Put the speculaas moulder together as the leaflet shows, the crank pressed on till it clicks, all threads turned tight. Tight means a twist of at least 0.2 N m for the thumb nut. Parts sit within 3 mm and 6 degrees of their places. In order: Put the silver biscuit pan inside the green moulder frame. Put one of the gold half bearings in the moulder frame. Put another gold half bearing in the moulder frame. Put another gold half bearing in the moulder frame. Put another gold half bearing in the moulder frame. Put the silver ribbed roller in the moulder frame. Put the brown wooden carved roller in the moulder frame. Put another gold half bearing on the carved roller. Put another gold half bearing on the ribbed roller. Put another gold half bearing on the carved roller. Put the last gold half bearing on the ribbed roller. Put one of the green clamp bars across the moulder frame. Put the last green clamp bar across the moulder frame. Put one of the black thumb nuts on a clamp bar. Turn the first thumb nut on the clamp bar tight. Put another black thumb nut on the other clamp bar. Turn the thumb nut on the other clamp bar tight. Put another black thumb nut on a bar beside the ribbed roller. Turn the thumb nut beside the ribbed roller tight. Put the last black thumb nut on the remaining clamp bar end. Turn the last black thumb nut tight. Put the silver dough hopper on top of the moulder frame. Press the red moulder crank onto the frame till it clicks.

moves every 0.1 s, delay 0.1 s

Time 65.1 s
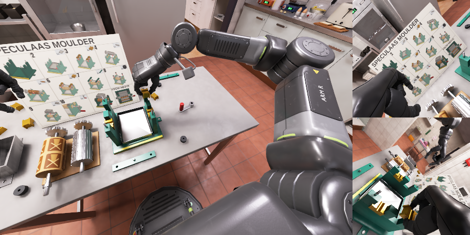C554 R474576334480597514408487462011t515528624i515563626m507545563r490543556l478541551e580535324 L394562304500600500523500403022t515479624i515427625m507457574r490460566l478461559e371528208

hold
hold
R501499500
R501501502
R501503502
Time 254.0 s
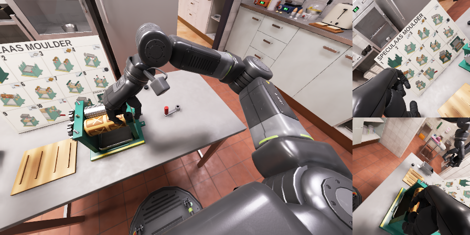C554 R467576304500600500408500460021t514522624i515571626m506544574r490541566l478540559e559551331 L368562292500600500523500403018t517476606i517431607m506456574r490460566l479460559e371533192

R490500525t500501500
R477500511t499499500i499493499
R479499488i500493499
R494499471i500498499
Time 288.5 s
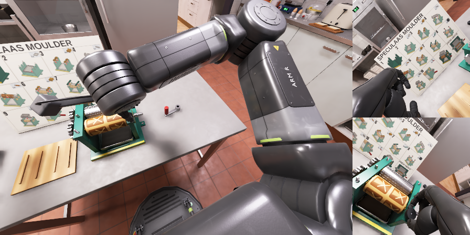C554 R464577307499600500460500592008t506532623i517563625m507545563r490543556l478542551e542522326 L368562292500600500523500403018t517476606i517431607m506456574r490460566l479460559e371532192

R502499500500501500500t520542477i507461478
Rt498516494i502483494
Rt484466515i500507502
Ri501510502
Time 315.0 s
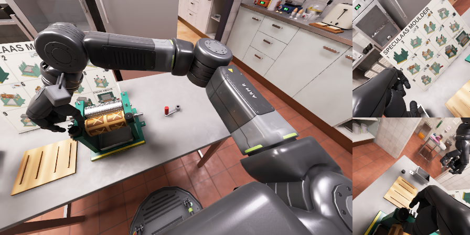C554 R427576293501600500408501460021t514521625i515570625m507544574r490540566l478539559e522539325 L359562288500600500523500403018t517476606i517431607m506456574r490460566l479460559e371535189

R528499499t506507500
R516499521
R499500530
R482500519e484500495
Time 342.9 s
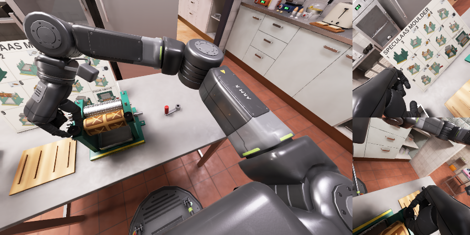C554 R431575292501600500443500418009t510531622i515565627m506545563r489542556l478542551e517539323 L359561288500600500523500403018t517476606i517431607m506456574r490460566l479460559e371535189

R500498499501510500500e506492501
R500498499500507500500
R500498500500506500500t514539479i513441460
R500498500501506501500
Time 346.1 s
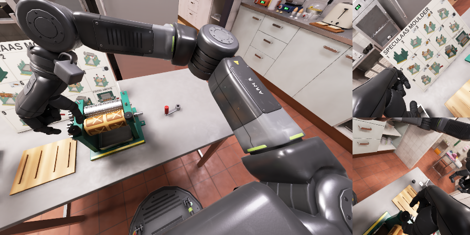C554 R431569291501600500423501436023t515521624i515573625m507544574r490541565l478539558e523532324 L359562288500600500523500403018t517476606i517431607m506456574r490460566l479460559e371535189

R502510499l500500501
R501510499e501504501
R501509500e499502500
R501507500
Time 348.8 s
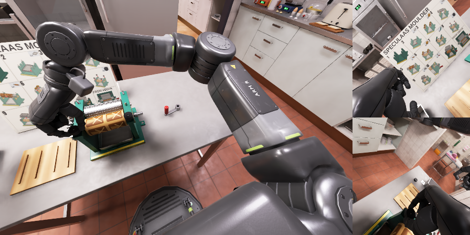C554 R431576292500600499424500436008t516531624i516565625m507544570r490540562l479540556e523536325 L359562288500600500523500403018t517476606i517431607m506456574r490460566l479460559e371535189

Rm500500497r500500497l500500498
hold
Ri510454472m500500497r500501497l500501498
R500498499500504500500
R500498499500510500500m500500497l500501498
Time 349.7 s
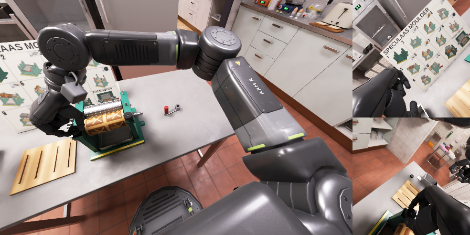C554 R431576291501600500414500448008t513532624i516565625m507544563r490541557l478541551e525533325 L358562288500600500523500403018t517476606i517431607m506456574r490460566l479460559e371535189

R499498501500516500500t511544474r499502499
R499498502501517500500
R499498502501517501500
R499497503501517501500t516544474i508456473
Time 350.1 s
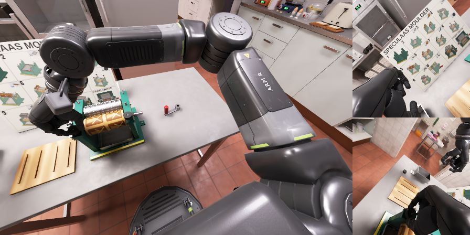C554 R431576291501600499405501468008t508532623i517564625m507545563r490543556l478542551e527527324 L358561288500600500523500403018t517476606i517431607m506456574r490460566l479460559e371535190

R500497502500514501500e502482494
R500498502500511500500
R500498502500508500500t518545474
R500497502501506500500
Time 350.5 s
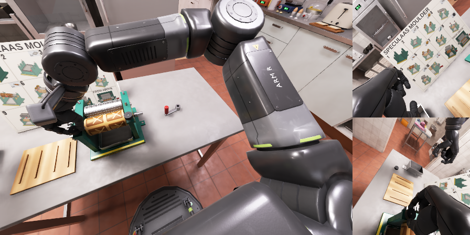C554 R431576291500600499401500486008t507532623i517564624m507545563r490543556l478542551e529521323 L358562288500600500523500403018t517476606i517431607m506456574r490460566l479460559e371535190

R500497502501506501500t520545473i508456474
R500498502501506501500
R500497502500507500500
R501499500500500500500t521545473i508457474
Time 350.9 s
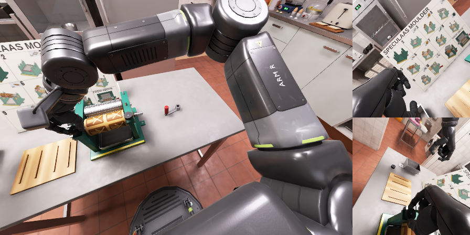C554 R431576291500600499400500493008t506532623i517564624m507545563r490543556l478542551e529519322 L359562288500600500523500403018t517476606i517431607m506456574r490460566l479460559e371535190

hold
Rt523546472
hold
hold
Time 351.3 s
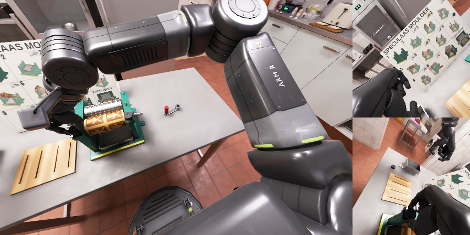C554 R431576291500600499400500492008t507532623i517564624m507545563r490543556l478542551e529519322 L359562288500600500523500403018t517476606i517431607m506456574r490460566l479460559e371535190

Rt520541478i507461480
R501499500t510519494i501483494
Rt500499500i500501500
hold
Rt501499500i500502500
Rt501499500i500502500
Rt502496500i500504500m500500501
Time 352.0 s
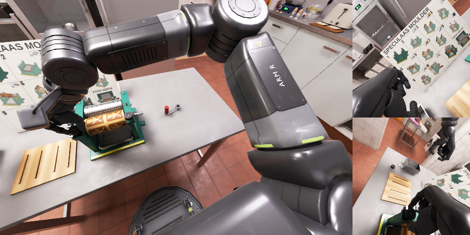C554 R431576291500600499400500492012t505529623i517566625m507545563r490543556l478542551e529519322 L359562288500600500523500403018t517476606i517431607m506456574r490460566l479460559e371535190

Rt506490500i499508500m500499505r500499502l500500503
Rt507492501i499508501m500498507r500498506l500499504
Rt506496501i499504500m500498508r500499504l501497504
Ri499499500m499500506r501497504l501498504
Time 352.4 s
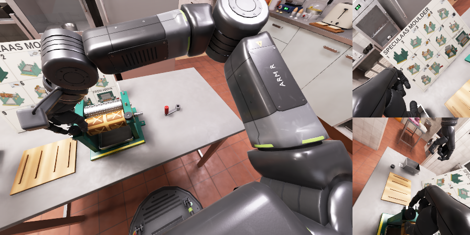C554 R431576291500600499400500493023t511521623i516574625m507544567r490542558l478541554e529519322 L359562288500600500523500403018t517476606i517431607m506456574r490460566l479460559e371535189

Rt502501501i499496500r501498504l500500503
Rm500501502l500501503
Rt501501500r500500502l501500502
Rm500500501r499501502
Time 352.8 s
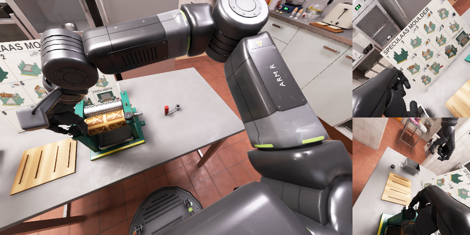C554 R431576291500600499400500493022t514521625i515572625m506544573r491539564l478540558e529519322 L359562288500600500523500403018t517476606i517431607m506456574r490460566l479460559e371535189

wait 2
Lt500500501i500499502
Lt500504507i498494509
Lt501515515i497481516
Lt501527516i498471514
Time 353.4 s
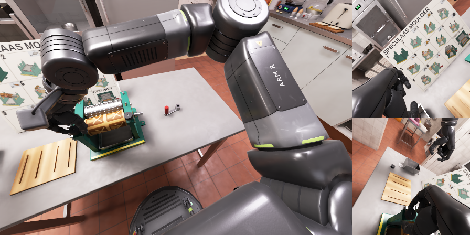C554 R431576291500600499400500493021t515522624i515572625m506544574r490540566l479539559e529519322 L359562288500600500523500403023t517479611i516426614m506456574r490460566l479460559e371535189

Lt498530509i500476506
Li501485499
Lt498510499
Lt499503499
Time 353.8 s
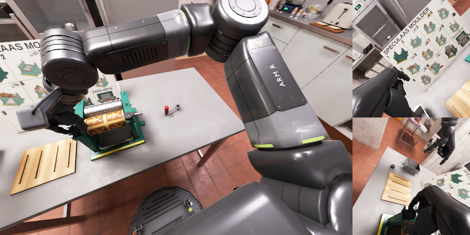C554 R431576291500600499400500493021t515522624i515572625m506544574r490540566l479539559e529519322 L359562288500600500523500403069t516510624i515396624m506456574r490460566l479460559e371535189

hold
hold
R503488500 L493504493500501500500t499496501i500504501
R506478503 L484511485500502500500t500489501i500513502
R518477513500506500500 L475517477500503500500t500484501i500518501
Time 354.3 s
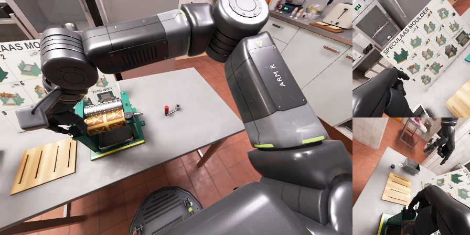C554 R431575291500600499400500492021t515522624i515572625m506544574r490540566l479539559e529518321 L358562287500600500523500403071t515511623i515396624m506456574r490460566l479460559e371535189

R532483522500511500500e534487502 L470521473500504500500t500487500i500514500
R543489530500515500500e545487502 L466523471500505500500t500488500i500512500
R546493533500516500500e548492502 L466524470500505500500t500487500i500506500
R547496534500516500500e548497501 L464525469500504501500t500493500i500506500
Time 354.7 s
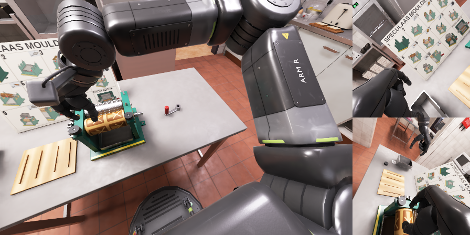C554 R442568299499600499400500505021t515522624i515572625m506544574r490540566l479539559e542514322 L346571277501600500517500402043t515494624i515415625m506456574r490460566l479460559e372542182

R546495533500515500500e546498498 L464524470500504501500t500496500i500505500
R546496533500516499500e545500496 L464525469500505500500t500497500
R547496534500516499500e545502494 L465525470500505500500
R547496533500516499500e543505493 L471527474500504501500t500499500i500502500
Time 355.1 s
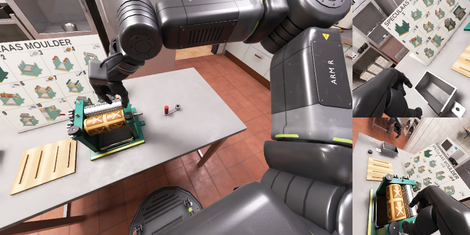C554 R460566313499600499404499528021t515522624i515572625m506544574r490540566l479539559e562513322 L331581265501600500511500401032t515486624i515422625m506456574r490460566l479460559e373547177

R547495534500516499500e542505491 L478529480500503501500t501494499i501508499m500500499r500500499l500500499
R547496534500516499500e539507490 L487530487t500499500i500502500m500501500r499500500l500501500
R546496534501516500500e536507488 L493530493i500498500m500500501
R546496533501516500500 L497526497m500500501r500500501l500500501
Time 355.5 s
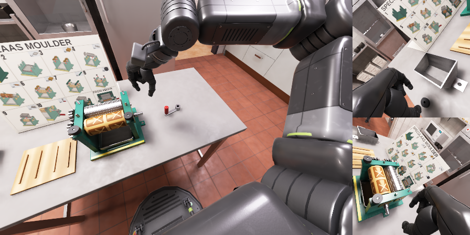C554 R478565327500600499412500548021t515522624i515572625m506544574r490540566l479539559e579516319 L321594257500600500506500400024t515481624i515428625m506457573r490460565l479461559e373548177

R546495533500515499500 L500520499
R547496534500516499500 L501511500
R546496533500516499500e526510487 L501503500
R546496533500516500500e525509486
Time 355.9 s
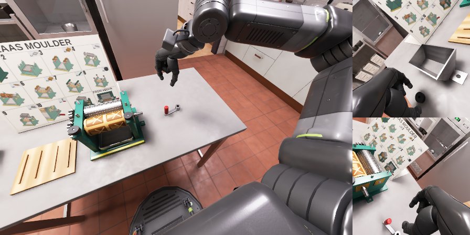C554 R496564341500600500425500566021t515522624i515572625m506544574r490540566l479539559e593521314 L320603256500600500507500400028t515483624i515423625m506457574r490460566l479461560e372549177

R544495532500515500500
R537496527501512500500
R530498521501510499500
R518499512500506499500
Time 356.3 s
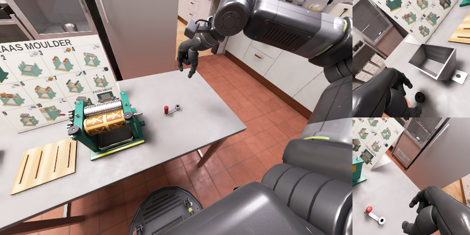C554 R513562354499600500440500580021t515522624i515572625m506544574r490540566l479539559e602525309 L320603256500600500507500400028t515483624i515423625m506457574r490460566l479461560e372549177

hold
hold
hold
hold
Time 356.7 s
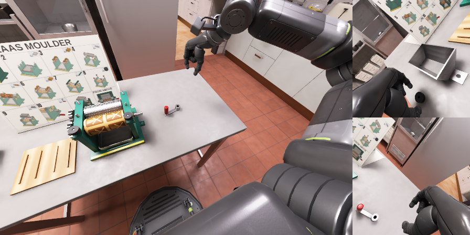C554 R517562357500600499445501583021t515522624i515572625m506544574r490540566l479539559e604526308 L320603256500600500507500400028t515483624i515423625m506457574r490460566l479461560e372549177

hold
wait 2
R500499500 L502507501t500498500
L503515501t500494499i500504500m500500499r500500499l500500499
L502518501t500497500i500501500m500500499r500500499l501500500
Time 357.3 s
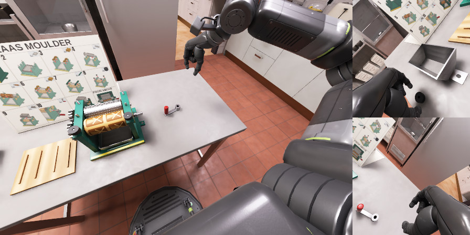C554 R517562357500600500445501583021t515522624i515572625m506544574r490540566l479539559e603526308 L320604256500600500507500400028t515483624i515423625m506457574r490460566l479461560e372549177

L501515500t500497500i500502500
L501509500t500493499i500507499m500500498r500500498l500500499
Lt500499500i500501500m500500501r500500501l499500500
Lt500503501r500500501l500500501
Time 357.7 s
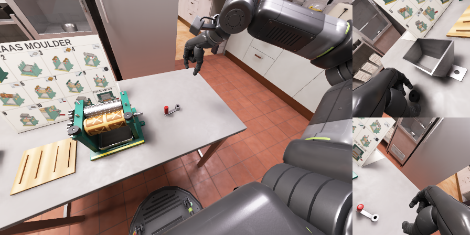C554 R517562357500600500445501583021t515522624i515572625m506544574r490540566l479539559e603526308 L320610256500600500507500400021t515477624i515427625m506457573r490460565l479461559e372549178

Lt500505501i500497501l500500501
hold
Lt500494500i500504500
Li500505500
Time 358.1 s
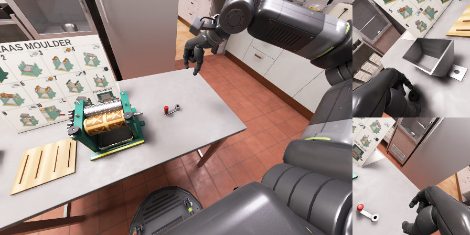C554 R517562357500600500445501583021t515522624i515572625m506544574r490540566l479539559e603526308 L320611256500600500507500400024t515480625i515426625m506457574r490460566l478461560e372549178

Lt500494500i500505500
Lt500495500i500505500
Lt500495500i500505500
Lt500495500i500505500
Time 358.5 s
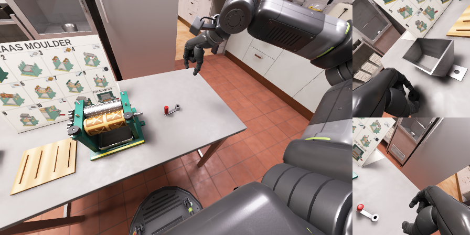C554 R517562357500600499445501583021t515522624i515572625m506544574r490540566l479539559e603526308 L320611256500600500507500400013t515472625i515432626m506457574r490460566l478461560e372549178

Lt500497499i500503499
Lt500492497i501508497m500500498r500500498l501500498
Lt501487496i502513496m500500497r500500497
Lt501486496i502514497m500500497r500500497l501500497
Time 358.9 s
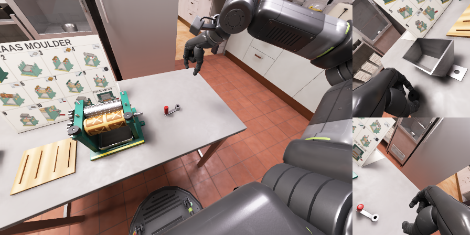C554 R517562357500600499445501583021t515522624i515572625m506544574r490540566l479539559e603526308 L320611256500600500507500400011t515471624i515434625m506456573r490460565l479461559e372549178

Li502513497m500500497r500500497
Lm500500497r500500497l501500497
Lm500500497r500500497
Li501513496m500500497r500500497l500500498
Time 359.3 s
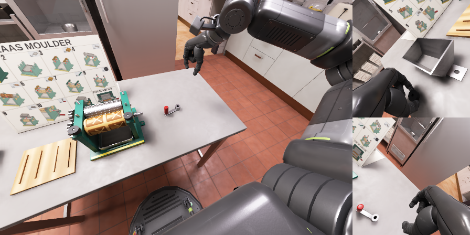C554 R517562357500600499445501583021t515522624i515572625m506544574r490540566l479539559e603526308 L320611256500600500507500400010t515470624i516434625m506456569r490460561l479461555e372549178

Lm500500497r500500497l500500498
L501496500
L501486500m500500497r500499498l500499498
L502474500
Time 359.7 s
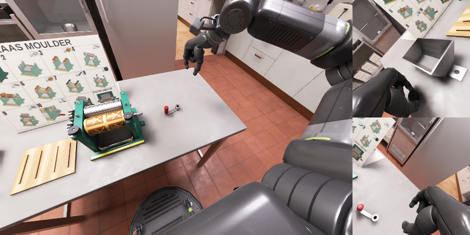C554 R517562357500600499445501583021t515522624i515572625m506544574r490540566l479539559e603526308 L320610256500600500507500400010t515470624i515434625m507456566r490460558l479461553e372549178

L507461503
L514454508500501500500m500499498r499499499l500499499
L526457516500502500500
L536467523499503500500
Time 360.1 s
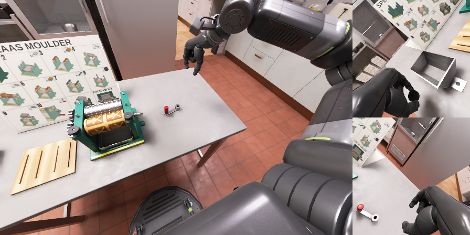C554 R517562357500600500445501583021t515522624i515572625m506544574r490540566l479539559e603526308 L323595259500600501506501400011t515470624i515434625m507456563r490459557l478459552e373549176

R502500500 L545477529r500498499l500499499
L548482531500502500500
L549486531500503500500
L550486531500503499500
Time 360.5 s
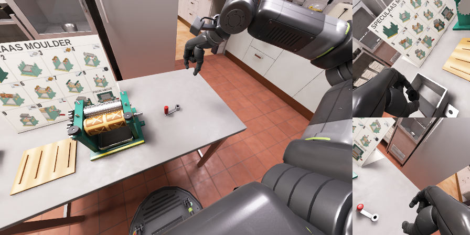C554 R517562357500600499445501583021t515522624i515572625m506544574r490540566l479539559e603526308 L341586270500600500503500400011t515470624i515434625m507455563r490457556l478458551e372548177

L550486531500503499500
L549487531e496487517
Re499497499 L549487531501502500500e496484520
L549487530501503500500e497482523
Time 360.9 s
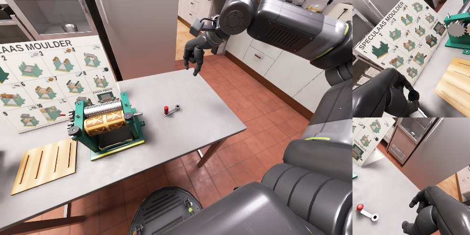C554 R517563358500600500445501583021t515522624i515572625m506544574r490540566l479539559e603526308 L360582283500600499499499400011t515470624i515434625m507455563r490457556l478458551e371545183

L548486530500503500500
L549485531500503500500
L549486531
L549487530501502500500
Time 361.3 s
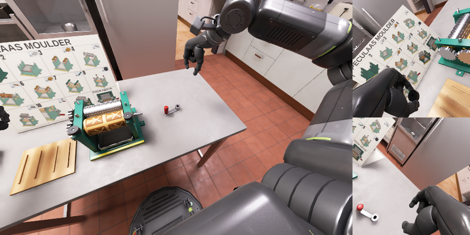C554 R517562357500600499445501583021t515522624i515572625m506544574r490540566l479539559e603525308 L379576296500600499495499400011t515470624i515434625m507455563r490457556l478458551e369537193

L550486531501503499500e504478537
L548487530500503499500e507476539
L549486531500503500500e510475541
L548486530e513478543
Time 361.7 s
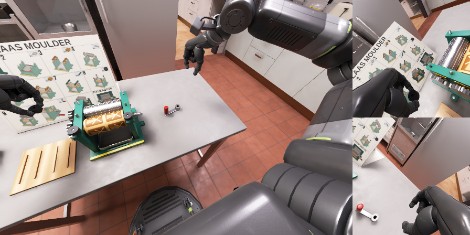C554 R517562357500600500445501583021t515522624i515572625m506544574r490540566l479539559e603525308 L399571308500600499492499400011t515470624i515434625m507455563r490457556l478458551e371528208

L546487529501502500500e515480540
L541490525501502500500e515485536
L526499515e510492523
L512508506e503501511
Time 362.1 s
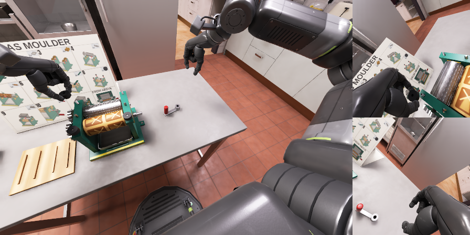C554 R517562357500600499445501583021t515522624i515572625m506544574r490540566l479539559e603525307 L416567320500600500489500401011t515470624i515434625m507455563r490457556l478458551e376520224

L502509500e500502503
L499504498
hold
hold
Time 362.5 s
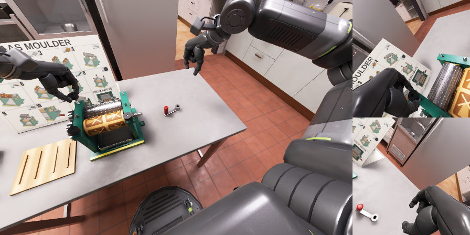C554 R517562357500600499445500583021t515522624i515572625m506544574r490540566l479539559e603525308 L418570321500600500489500401011t515470624i515434625m507455563r490457556l478458551e377520227

hold
hold
hold
L499499499
hold
L499499499
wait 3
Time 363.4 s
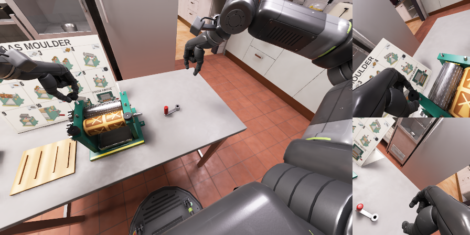C554 R517562357500600499445501583021t515522624i515572625m506544574r490540566l479539559e603525308 L417570321500600500489500401011t515470624i515434625m507455563r490457556l478458551e377520227

L500501497500501499500
L501502496
hold
hold
hold
